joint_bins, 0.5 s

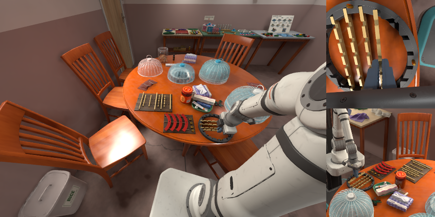R joints 12 4 138 9 28 59, 421 -56 44, 19 4 -98, -96 -20 -20, 5. Torso joints 325. Camera 1 171 597, 66 18 -73, 26 -96 0

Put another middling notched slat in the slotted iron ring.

128 130 129 129 125 127 0 128
